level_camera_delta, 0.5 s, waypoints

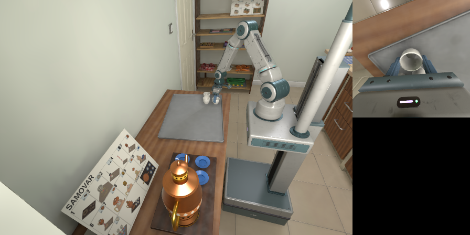R 264 783 1232, -9 99 5, -46 0 -89, 57. Camera 827, -5 61 79, 100 8 0

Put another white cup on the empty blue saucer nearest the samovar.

R491421467500495500490
